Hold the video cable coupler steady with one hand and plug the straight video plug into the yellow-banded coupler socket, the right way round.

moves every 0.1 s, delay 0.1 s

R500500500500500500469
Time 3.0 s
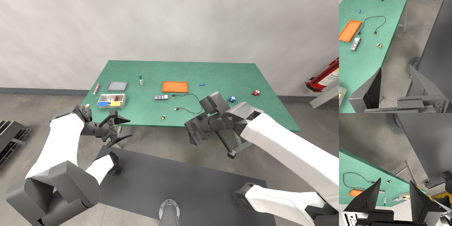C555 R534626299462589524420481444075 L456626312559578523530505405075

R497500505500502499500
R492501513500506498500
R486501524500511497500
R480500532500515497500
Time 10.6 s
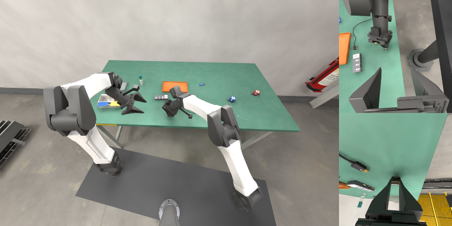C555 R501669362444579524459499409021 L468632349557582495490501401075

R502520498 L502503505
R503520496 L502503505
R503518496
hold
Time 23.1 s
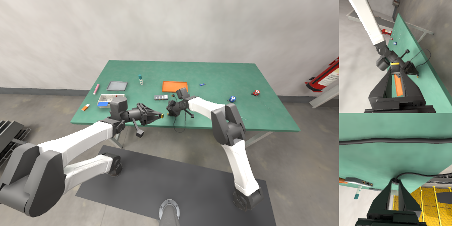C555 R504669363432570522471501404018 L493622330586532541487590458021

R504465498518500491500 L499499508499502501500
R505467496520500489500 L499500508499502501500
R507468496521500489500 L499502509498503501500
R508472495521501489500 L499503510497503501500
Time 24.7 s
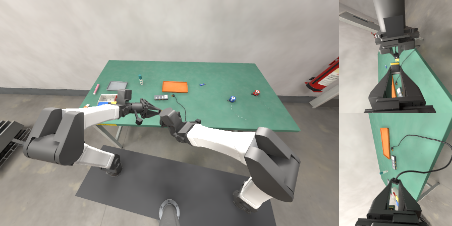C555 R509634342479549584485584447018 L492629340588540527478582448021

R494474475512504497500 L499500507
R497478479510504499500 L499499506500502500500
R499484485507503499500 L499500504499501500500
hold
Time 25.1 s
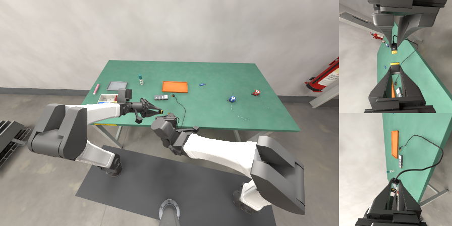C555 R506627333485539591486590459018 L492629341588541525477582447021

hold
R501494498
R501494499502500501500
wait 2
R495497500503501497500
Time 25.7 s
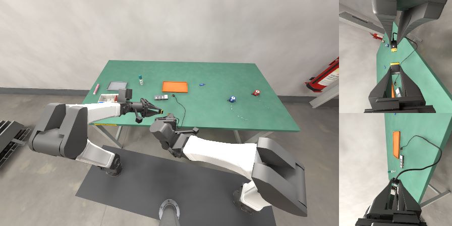C555 R506626332486537592486591461018 L492630342588541525477581447021

R488499503505501494500
R483500505506501493500
R483499506506501494500
R485498505505502495500
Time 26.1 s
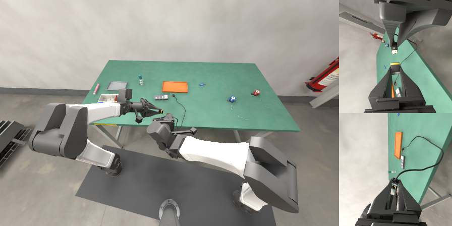C555 R503626333489535593491593464018 L492630342588541525477581447021

R487498504504501496500
R490498503503501498500
hold
hold
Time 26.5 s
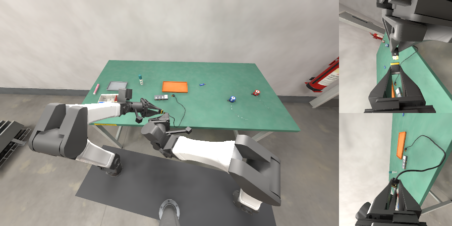C555 R500626334491532595495595468018 L492630342588541525477581447021

hold
R495498502
R494498503
R493497503502501500500
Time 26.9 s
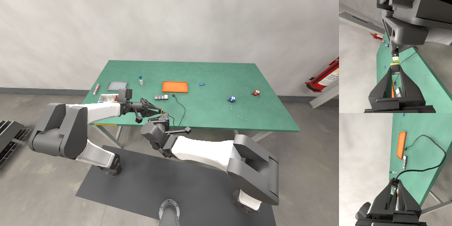C555 R499626334492531595495595468018 L492630342588541525477581447021

R494497503
R495497503
R495498502
hold
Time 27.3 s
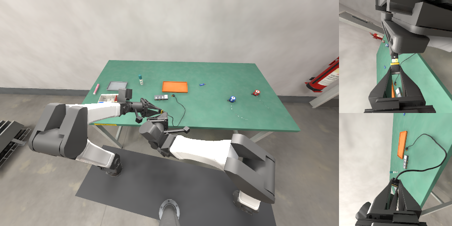C555 R498626335492531595495595469018 L492630342588541525477581447021

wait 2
R495499501501499501500 L501497497500502498500
R495500501500498502500 L503495493499504497500
R495502501 L503494492499504496500
R495503501499498501500 L503493491498505496500
R495504501499497501500 L504492489498506495500
R492505501 L505491487
R487504501498494503500 L507490484497508494500
R483502502498493505500 L508489480497510493500
R474500500499489508500 L510488477496511492500
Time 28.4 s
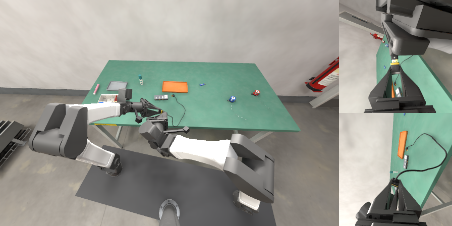C555 R497626335491530595494595469018 L492629341588541523477581446021

R469497500499487510500 L512488475496512492500
R468497500 L512488475
R468497500
hold
R468497500499487510500
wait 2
R454496499498482513500 L515484464494517489500
R439495498496477516500 L518479453491522485500
R425494497495473519500 L522473442489527482500
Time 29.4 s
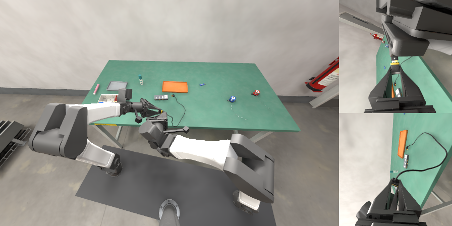C555 R496626335490530595494595469018 L492629340589540522477581446021

R414493496494469521500 L524469434488531480500
R415494494494470521500 L524470434488531480500
R417495494494471522500
R416495494495470523500 L523470433
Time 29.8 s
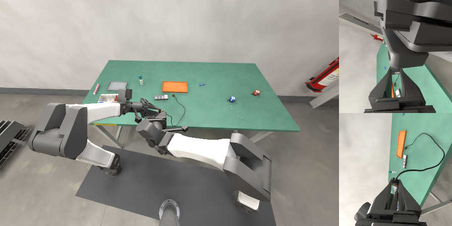C555 R495625336491533594495594466018 L493628340590539521478581446021

R414495492496467525500 L523470431487532480500
R411493491497464527500 L523469429487533480500
R409492491498462528500 L523468427486534479500
R408492490 L523468427
hold
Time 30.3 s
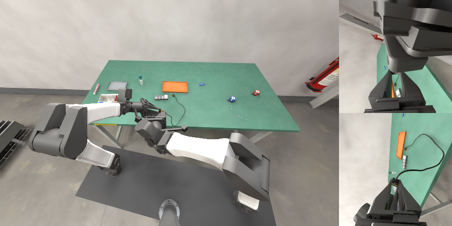C555 R495625336492534594495594466018 L493628340590539521478582447021

hold
R422494493497468524500 L521473438488529482500
R437496496498474519500 L519479450491523486500
R451497498498481515500 L516484462493518489500
R465498500499487511500 L512489474495512492500
R479499500500493506500 L507493486497507495500
R494498500501498502500 L502497497500501499500
R507497499502504497500 L495501509502496502500
R518496498502508493500 L490504519503491505500
R520496498503509493500 L489505520503490505500
R518496498 L491503517503492504500
R508497498502504496500 L496500510502496502500
R499498498501501500500 L500498502501499500500
R499498499501500500500 L501497501501500499500
hold
L500498502
hold
R499498499501501500522
hold
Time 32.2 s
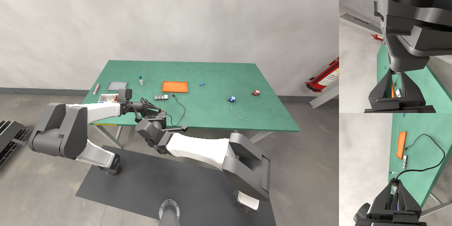C555 R496625336494533594496594467018 L492629341589540523478581446021

hold
hold
R499498498
R502495492
R505491483500500501500
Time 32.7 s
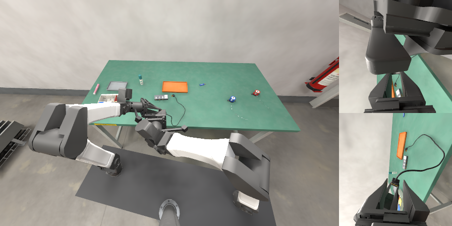C555 R496625336495533594496594467040 L492629341589540523478581446021

R511488474
R516486470499501502500 L500499502500500500500
R520491478496501505500 L503503509496499502500
R522497489492501508500 L506508517491498505500
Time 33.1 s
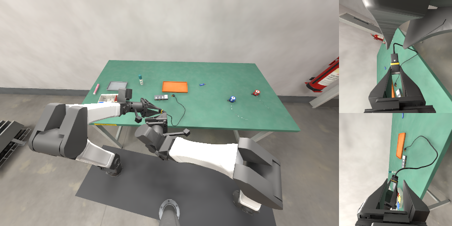C555 R498623329494534594496594466040 L492629341589540523478581446021

R519501497489500510500 L508513526487497507500
R516502503488501511500 L511518527484497509500
R517503505488502511500 L514522527482497510500
R516503504489502510500 L514524526481496512500
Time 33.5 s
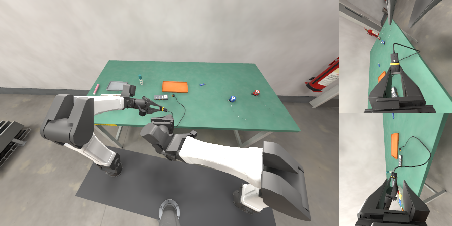C555 R505622327490543590485588456040 L494633348585550520473571435021

R515501503489502511500 L513526523481497512500
R514500501489503511500 L512528520482497513500
R515500499489503511500 L511530517482498513500
R514500498489503510500 L510531514483498514500
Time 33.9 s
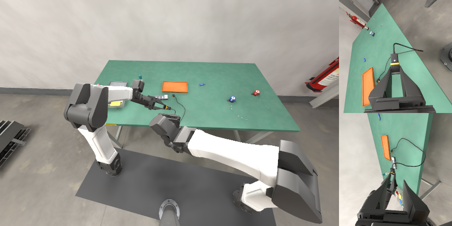C555 R510625328487555583474579444040 L498642357575565510467550420021

R513498497490503510500 L510533511483499515500
R513498496491504509500 L509533508483499515500
R510497496492504508500 L508533505484499515500
R509497496493503507500 L506532503485500514500
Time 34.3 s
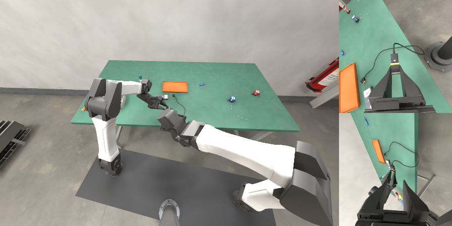C555 R515627327484564575464567435040 L501653361562578496462526411021

R507496497494503506500 L505531500487500513500
R505495498496502506500 L504529499488500512500
R504494498497502506500 L503527499491500509500
R503494498498502505500 L503526500494500506500
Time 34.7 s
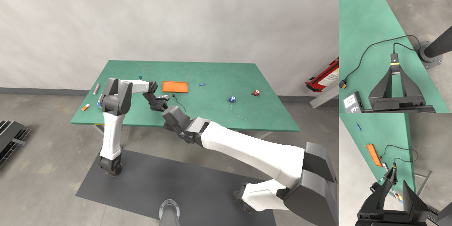C555 R518629326483569570458560431040 L503663362549585482459504409021

R503495498498502503500 L501524498496500504500
R503496498498501502500 L500521495497500503500
R502495499498501503500 L501517497
R501494500 L501514498
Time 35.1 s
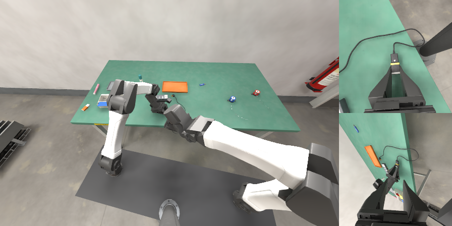C555 R519629325482571569456557430040 L503671361544587477459497409021

R501493500
hold
hold
hold
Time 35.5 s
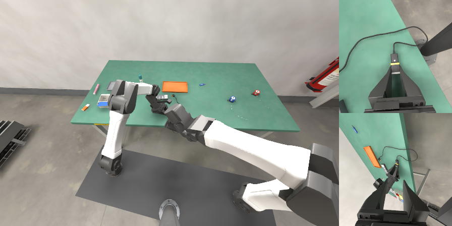C555 R519629325481571568455555430040 L503672362544587478459498409021

L500509495498500501519
hold
hold
hold
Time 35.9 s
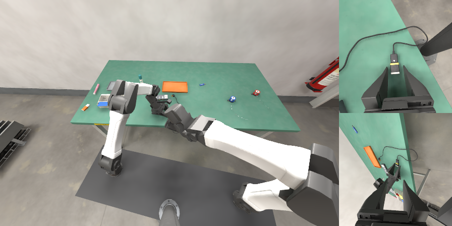C555 R519629325482571568455555430040 L503673362544587478459498409040

L499504497
L494490504500500501500
L488472511502500500500
L482454514504500498500
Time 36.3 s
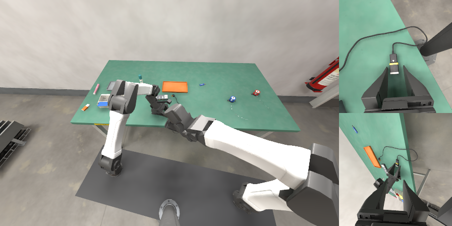C555 R519629325482571568455555430040 L502672361544587477459497409040

L478441514504498497500
L479434511504497497500
L482433508504496497500
L484439502503497497500
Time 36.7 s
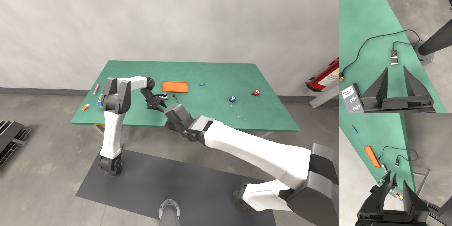C555 R519629325482571568455555430040 L495657364545587478461497408040

L486447498502497497500
L487456496
L489464496502498498500
L493474498
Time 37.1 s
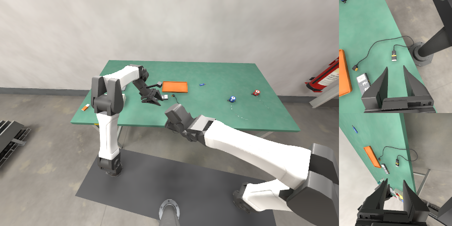C555 R519629325482571568455555430040 L490639364547586481465499407040

L497482500
hold
hold
hold
